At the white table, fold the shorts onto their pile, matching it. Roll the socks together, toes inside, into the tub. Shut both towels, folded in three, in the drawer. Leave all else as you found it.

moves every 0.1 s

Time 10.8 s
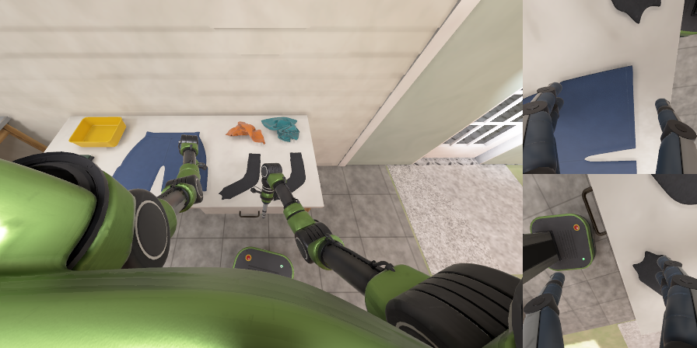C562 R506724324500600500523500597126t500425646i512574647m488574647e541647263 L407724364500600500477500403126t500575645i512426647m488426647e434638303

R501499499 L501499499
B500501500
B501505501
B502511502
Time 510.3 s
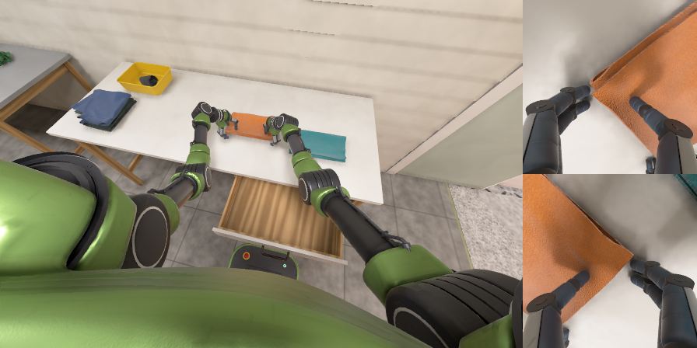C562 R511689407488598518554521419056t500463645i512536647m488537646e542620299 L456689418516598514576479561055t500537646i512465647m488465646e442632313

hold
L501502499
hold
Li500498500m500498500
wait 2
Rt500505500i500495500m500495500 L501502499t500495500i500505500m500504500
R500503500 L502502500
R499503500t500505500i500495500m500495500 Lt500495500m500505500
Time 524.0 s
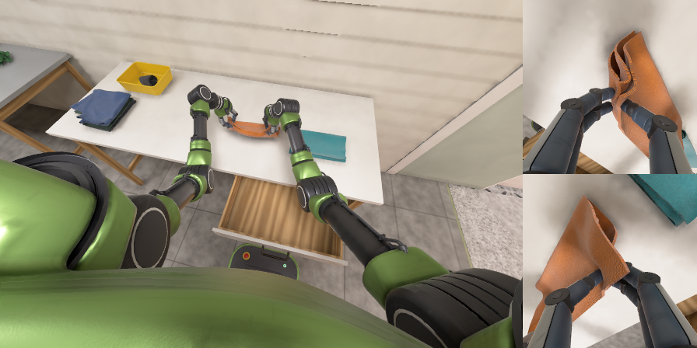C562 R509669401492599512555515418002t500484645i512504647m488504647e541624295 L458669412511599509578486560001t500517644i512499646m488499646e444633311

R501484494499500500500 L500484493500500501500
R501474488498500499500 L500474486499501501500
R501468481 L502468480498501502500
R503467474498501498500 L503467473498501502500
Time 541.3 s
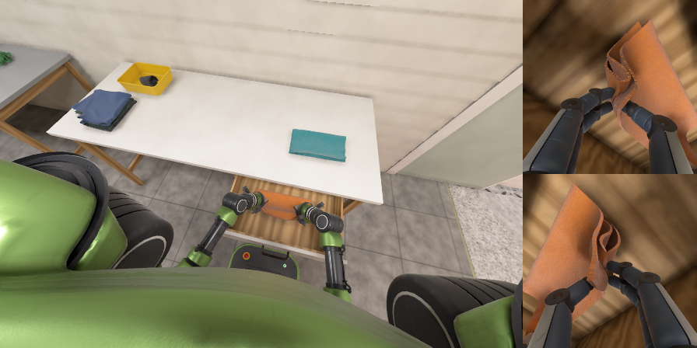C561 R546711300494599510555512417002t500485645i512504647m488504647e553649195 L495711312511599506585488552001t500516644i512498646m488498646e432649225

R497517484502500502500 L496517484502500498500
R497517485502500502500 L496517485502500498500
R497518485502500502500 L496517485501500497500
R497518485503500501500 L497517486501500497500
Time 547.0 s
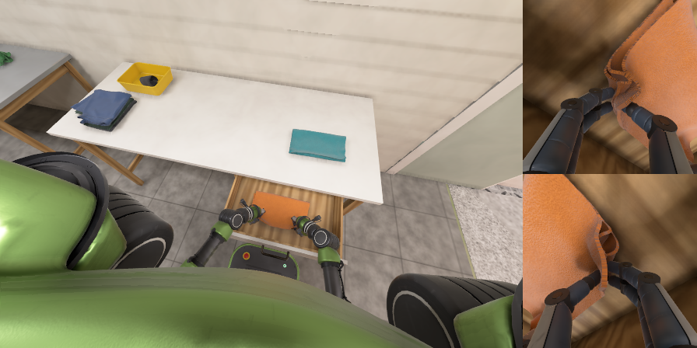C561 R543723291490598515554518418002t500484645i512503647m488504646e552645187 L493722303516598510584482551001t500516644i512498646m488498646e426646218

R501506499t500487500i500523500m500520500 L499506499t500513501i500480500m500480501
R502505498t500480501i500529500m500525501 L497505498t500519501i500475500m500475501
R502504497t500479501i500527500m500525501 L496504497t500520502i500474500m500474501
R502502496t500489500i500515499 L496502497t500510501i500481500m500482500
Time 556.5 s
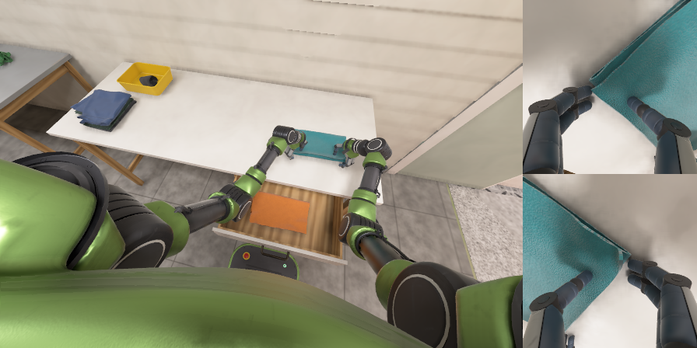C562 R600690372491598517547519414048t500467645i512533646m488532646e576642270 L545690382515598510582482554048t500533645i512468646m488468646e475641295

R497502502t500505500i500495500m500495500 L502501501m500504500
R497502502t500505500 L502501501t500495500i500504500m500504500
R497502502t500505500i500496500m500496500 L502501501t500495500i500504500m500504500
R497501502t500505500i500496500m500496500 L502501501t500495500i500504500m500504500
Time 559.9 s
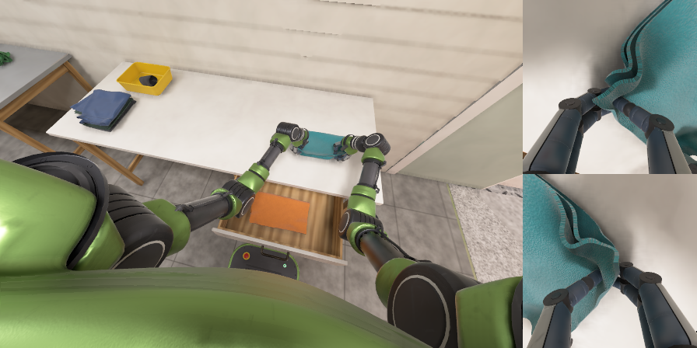C562 R598688374491598515547517414004t500483645i512504647m488504647e575641272 L548688383514599509582483555000t500513644i512497646m488500645e477638297

R496470492 L495471492499501502500
R495471490498499498500 L494472490499501502500
R494472488498499499500 L494473490499501502500
R493474488498499499500 L493474489498501502500
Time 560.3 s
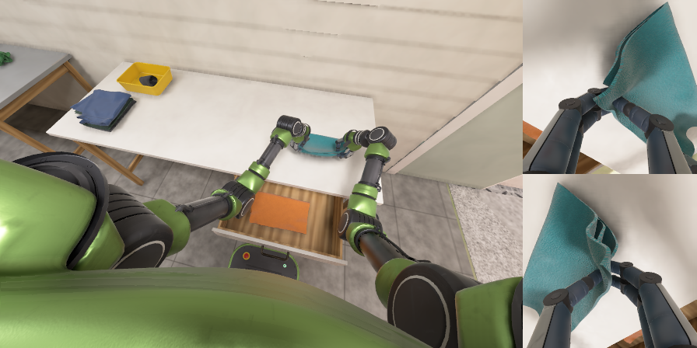C562 R597677372493599512549514414004t500483645i512504647m488504647e575641272 L547677381512599508583485554000t500512644i512497646m488500645e477639296

R493475488498499499500 L493474489
R494478489 L494478490499500502500
R496482491 L495482492
R497489494499500500500 L497489495499500501500
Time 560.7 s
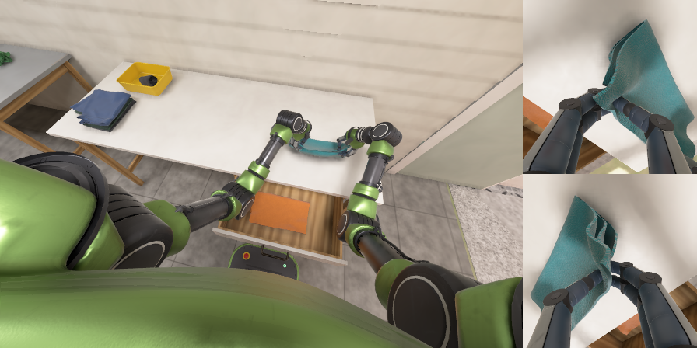C562 R596670368494599511549512414004t500483645i512504647m488504647e574642271 L545670377510599507583488554000t500512644i512497646m488500645e477639295

hold
hold
hold
hold
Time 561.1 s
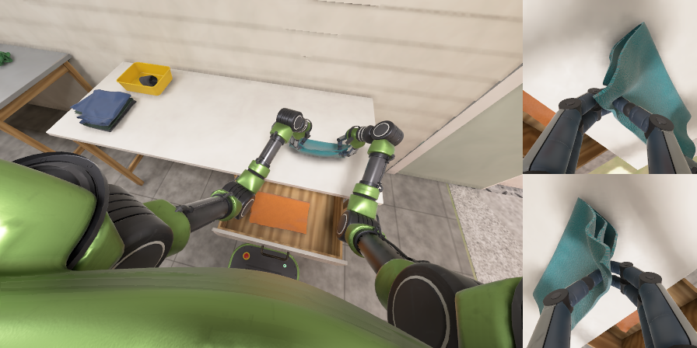C562 R595669367494599510549511414004t500483645i512504647m488504647e574642271 L545669377510599506583489554000t500512644i512497646m488500645e477639295

hold
R498493498 L498494498
R497487497499499499500 L497487497500501501500
R494478493 L494479494
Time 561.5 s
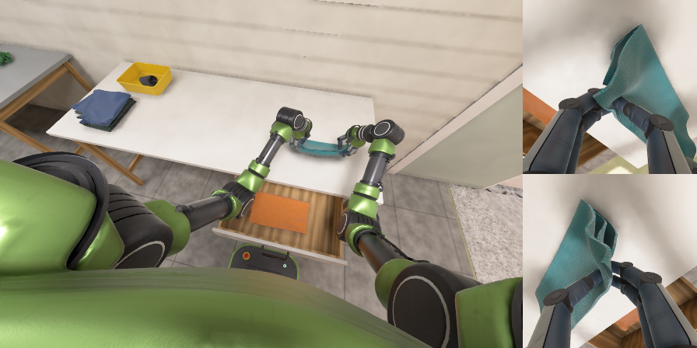C562 R595666367494599509550511414004t500483645i512504647m488504647e574642271 L544666377509599506584489554000t500512644i512497646m488500645e477639296

R491473490498499499500 L491473491500501502500
R487472485498499499500 L488472486499501502500
R484472483498499499500 L485473483499501503500
R482475480498499498500 L483476481
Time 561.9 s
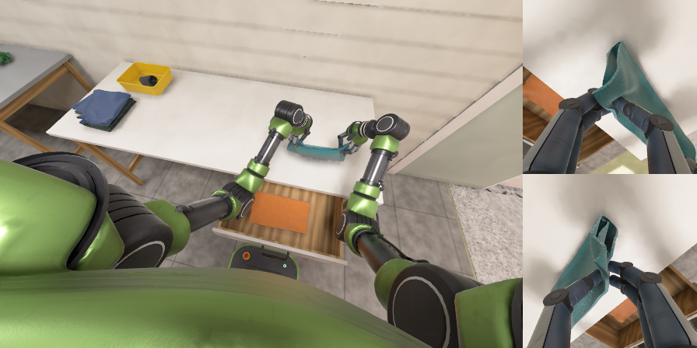C562 R592659363495600508551509414004t500483645i512504647m488504647e573642271 L541659373508600505584491553000t500512644i512497646m488500645e477639295

R480478479498499498500 L481478480499501502500
R479481477 L479482478498501502500
R478484476498500499500 L478485477
R476487475 L477487476498500502500
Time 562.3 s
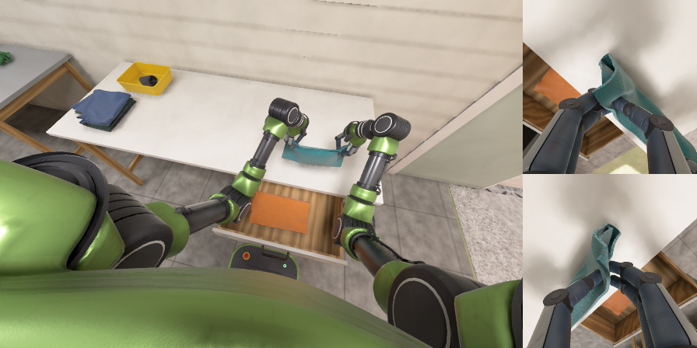C562 R584651355497600506551506414004t500483645i512504647m488504647e570644269 L534652365506600504585493552000t500512644i512497646m488500645e475641293

R475489475497499499500 L476489475499500502500
R475490474 L476490475499500502500
R476491474 L476491475499500502500
R476492474 L476492475
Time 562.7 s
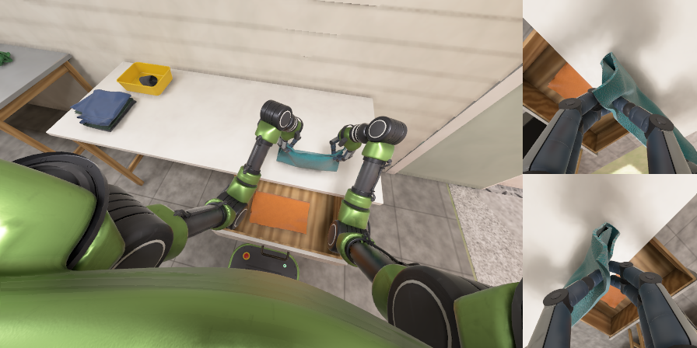C562 R576648347498600504552504415004t500483645i512505647m488504647e567646265 L526648357504600503585495552000t500512644i512497646m488500645e471644289

R476493474498499500500 L475493474
R476494473498499499500 L475494474499500501500
R476495473 L476496474498500502500
R476497472 L477497474
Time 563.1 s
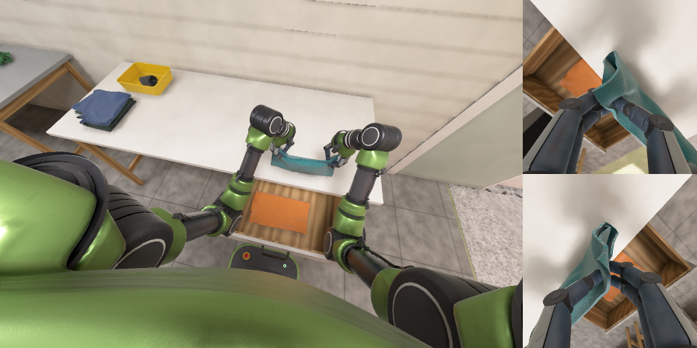C562 R568647338499600502553502415004t500483645i512505647m488504647e563649260 L518647349502600502585497552000t500512644i512497646m488500645e467647284

R477499472499499500500 L477499473
R477501472498499500500 L477501472
R478502472 L478502472500500501500
R478503471 L478503473
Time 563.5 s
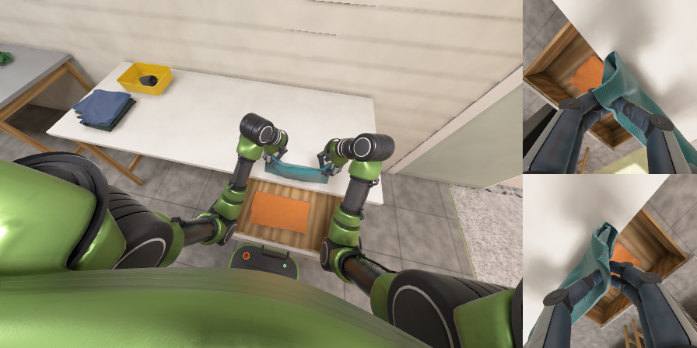C562 R561647329499600501553501415004t500483645i512505647m488504647e560651253 L511647340502600501585498552000t500512644i512497646m488500645e463650277

R479504471 L479504473499500501500
R479505471499499499500 L479505473499500501500
R480507472 L480507472
R481511473 L481511474499500501500
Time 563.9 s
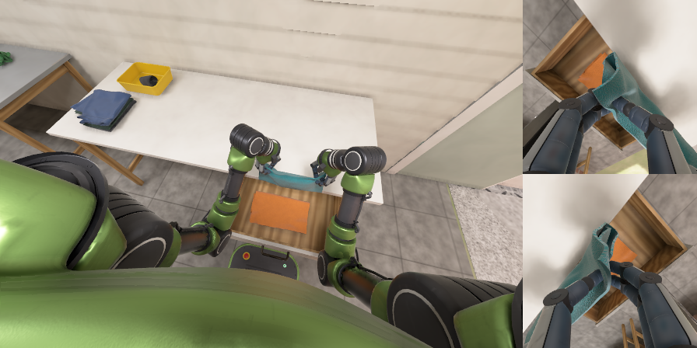C562 R555649321500600500554500416004t500484645i512505647m488504647e557653245 L505649332501600501585499552000t500512644i512497646m488500645e457653269

R483516475499499500500 L483516476
R486523480 L486523481
R489528485500498500500 L489528485500500501500
R493532489 L492532490
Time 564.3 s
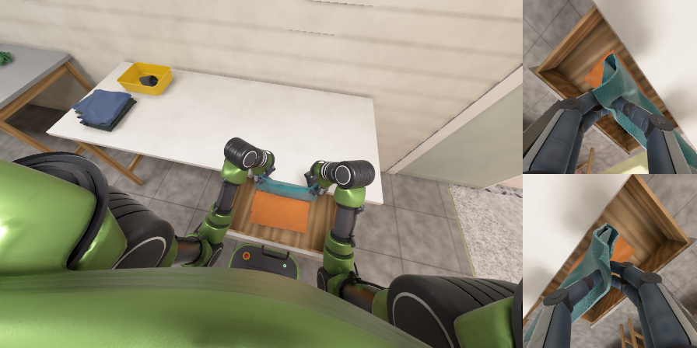C562 R549657314500600500555500416004t500484645i512505647m488504647e555655233 L500657325500600500585500552000t500512644i512497646m488500645e451655259

R496534493 L495534493
R498534498500499500500 L498534498
R500534503 L500534503
R501532509 L501533509
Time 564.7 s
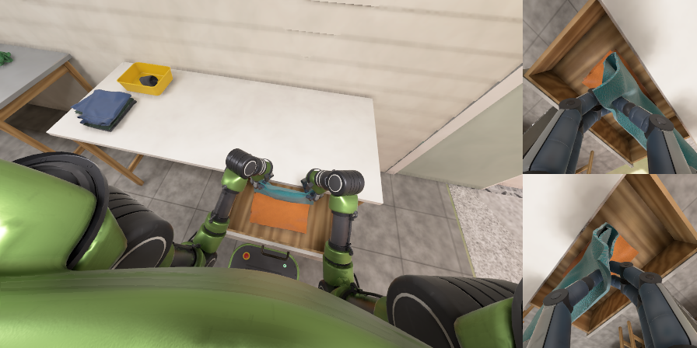C562 R549667313500600499556499417004t500484645i512505647m488504647e555655225 L499667325500600500585500552000t500512644i512497646m488500645e447655251

R503531513 L502531513
R503525514 L502525514
R503518512 L502518512
R501509507 L501510507
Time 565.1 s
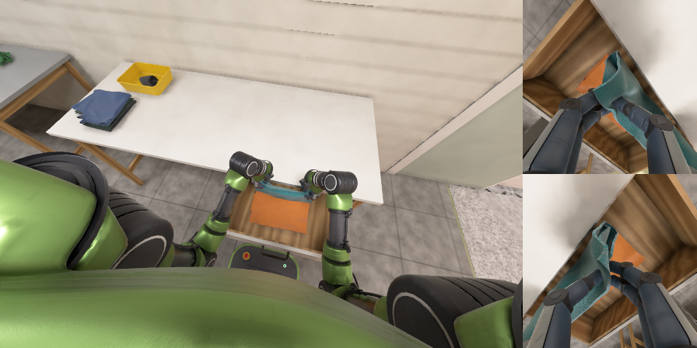C562 R550677318500600499556499417004t500484645i512505647m488504647e555655224 L500677330500600500585500552000t500512644i512497646m488500645e446655251

hold
R500501500
hold
hold
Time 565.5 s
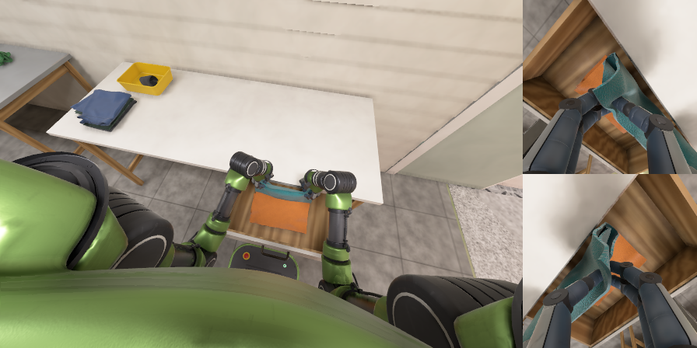C562 R550678319500600500556500417004t500484645i512505647m488504647e555655225 L500678330500600500585500552000t500512644i512497646m488500645e447655251

R500499499
hold
hold
hold
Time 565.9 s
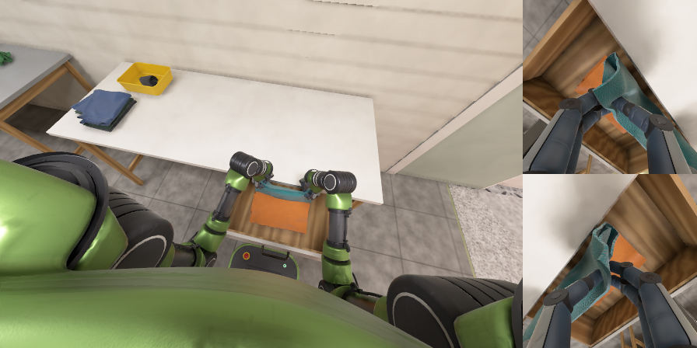C562 R550678319500600500556500417004t500484645i512505647m488504647e555655225 L500678330500600500585500552000t500512644i512497646m488500645e447655251

R501499499
hold
hold
R500499499
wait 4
R500503501 L500502501
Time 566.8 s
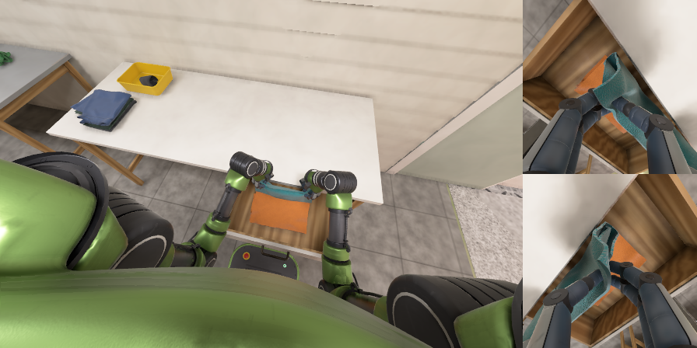C562 R550677319500600500556500417004t500484645i512505647m488504647e555655225 L500678330500600500585500552000t500512644i512497646m488500645e447655251

R501506502 L501506503
R501512504501500501500 L501512505500500499500
R501516504502500501500 L501516505501500499500
R500520502 L500519502501500498500
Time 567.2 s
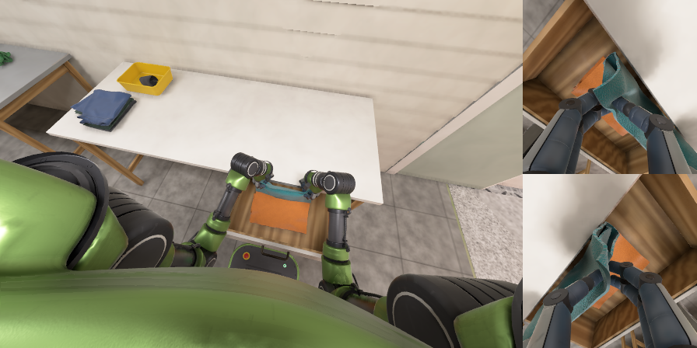C562 R550682320499600500556501417004t500484645i512505647m488504647e555655224 L500682332501600500585499552000t500512644i512497646m488500645e447655251

R500521498502500501500 L500520499
R499519493502500501500 L498519493501500498500
R498517488503501501500 L497517489502500498500
R496515485 L496515484
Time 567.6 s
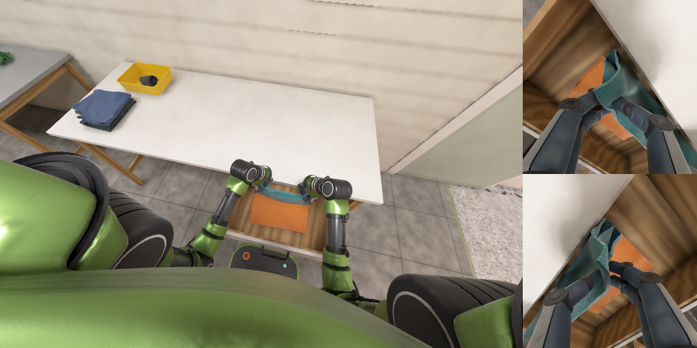C562 R550688319498600502555503417004t500484645i512505647m488504647e554654219 L500688330502600501585497552000t500512644i512497646m488500645e444655247

R496514483502500501500 L496514483502500498500
R496513482 L496514482
R496514482502500501500 L496514483501500498500
R496514483502500501500 L496514483501500498500
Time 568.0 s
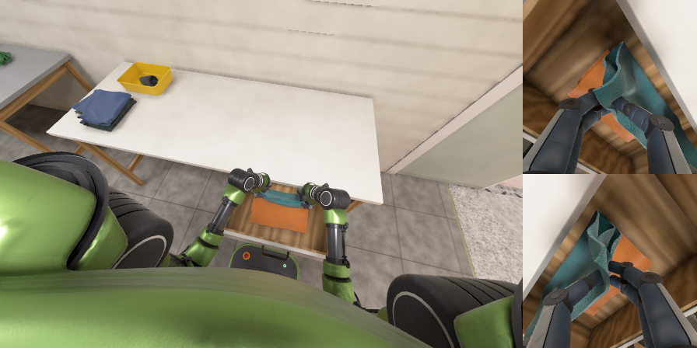C562 R548693313497600505555505417004t500484645i512505647m488504647e554653212 L499693325505600503585495552000t500512644i512497646m488500645e441654240

R496515483502500501500 L496514483501500498500
R497515483502500501500 L496514483502500498500
R497515483502500502500 L496515483502500498500
R497514483 L496515483501500498500
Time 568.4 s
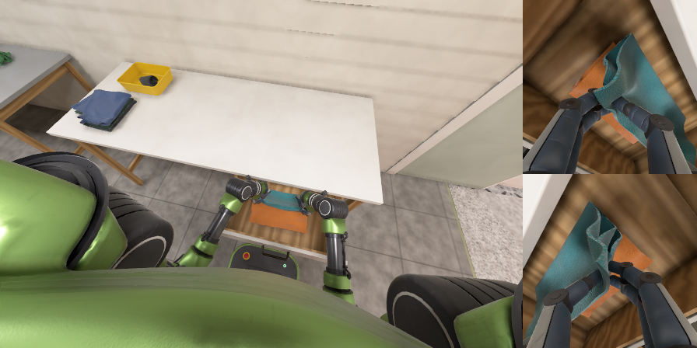C562 R547698308495600507555508417004t500483645i512505647m488504647e554652204 L498698319507600505585492552000t500512644i512498646m488500645e437652234

R497515483502500502500 L496515483501500498500
R496515483502500501500 L496515484501500498500
R496516484503500501500 L496516484501500498500
R496516484 L496516484501500498500
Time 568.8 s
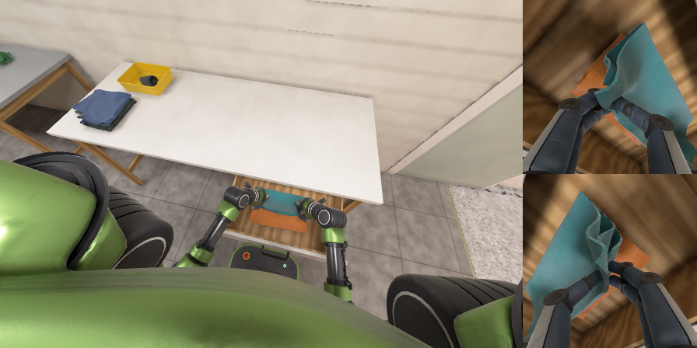C561 R546704302494599509555511417004t500483645i512505647m488504647e553650197 L496703314509599506585489552000t500512644i512498646m488500645e433650228

R497516485502500501500 L496516484501500498500
R497516485502499501500 L496516485502500498500
R497516485502500502500 L496516485502500498500
R497517485502500501500 L497517486502500498500
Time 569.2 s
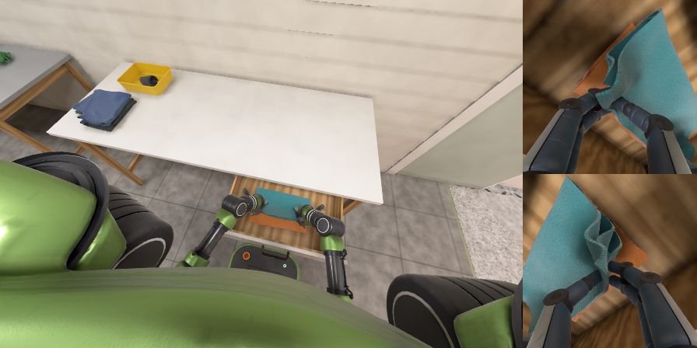C561 R545709297493599511555513417004t500483645i512505647m488504647e553648192 L495709309511599507585487552000t500512644i512498646m488500645e429648223

R497517485502500501500 L497517486501500498500
R497517486502500501500 L497517486501500498500
R497517487502500501500 L496517487501500498500
R498515489502500501500 L497515489501500498500
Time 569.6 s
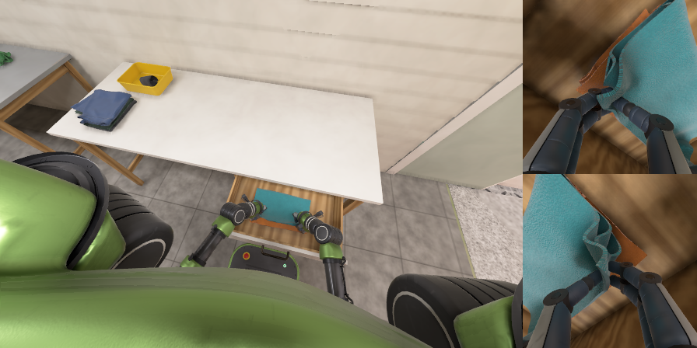C561 R544714293492599513554515417004t500483645i512504647m488504647e552645187 L494714305513599508584484552000t500512644i512498646m488500645e427646220

R498511491 L497512491
R499507495 L499507494
hold
hold
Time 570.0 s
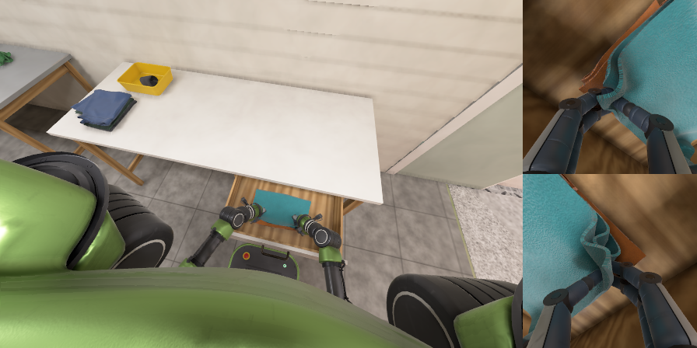C561 R544717291491599514554517418004t500483645i512504647m488504647e552645185 L494717303514599509584483552000t500512644i512498646m488500645e425645219

L500500500
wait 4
R500500500 L501500501
hold
hold
R500500500
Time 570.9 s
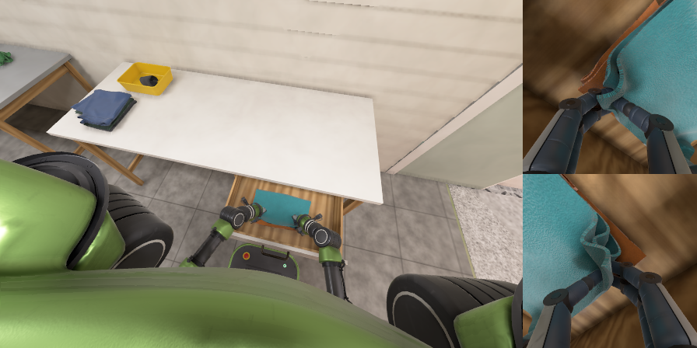C561 R544717292491599514554517418004t500483645i512504647m488504647e552645186 L494717303514599509584483552000t500512644i512498646m488500645e425646219

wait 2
R500502500t500514495i500491495m500489495 L500501500t500491496i500507496m500506497
R500503500t500501499i500506499m500506499 L500503500t500503500i500492500m500490501
R501504499t500487500i500523500m500523500 L499504499t500518502i500479501m500475502
R502504497t500482500i500522500m500528499 L497504498t500523502i500474501m500470502
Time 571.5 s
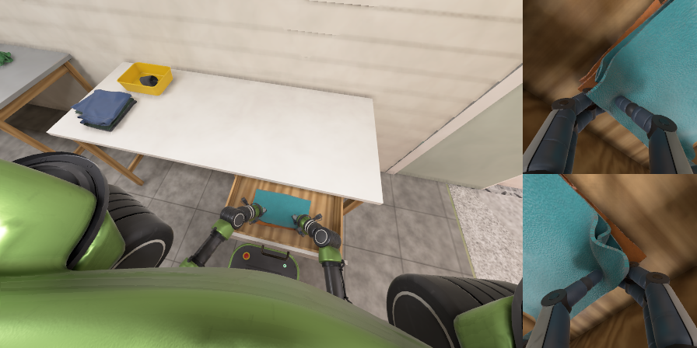C561 R544718291491599514554517418021t500478645i512516647m488515647e552645186 L494718303514599509584483552017t500521645i512486646m488486647e425646219

R502503496t500481501i500525500m500524500 L496502498i500476501m500473501
R502502495t500490501i500514500 L496501497i500484500m500485500
R502500496 L496500497
R503500496t500500501 L496500497
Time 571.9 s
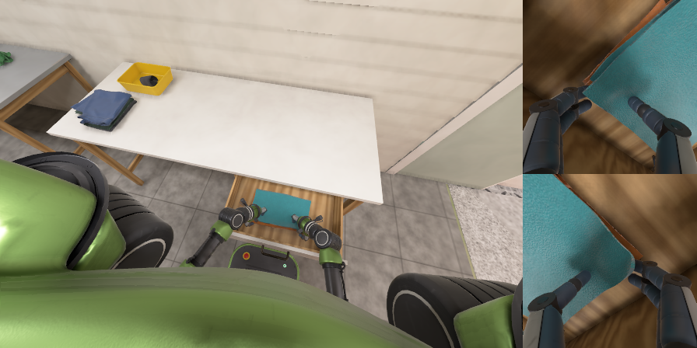C561 R544719290491599514554517418052t500464646i512533647m488533647e551644185 L493719302514599509584483552051t500535646i512467647m488467647e425645218

R503499496t500501500 L496500497
R503500496 L496500497
R503500496 L496500497
R503500496 L496500498
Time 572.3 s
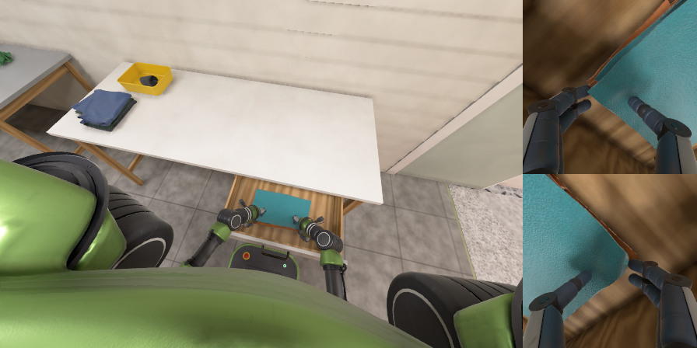C561 R546719289491599514554517418052t500465646i512534647m488534647e550644184 L491719301514599509584483552052t500535646i512466647m488466647e425644217

R503500496 L496500498
R503500496 L496500498
R502500496 L496500497
R502500496 L496500497
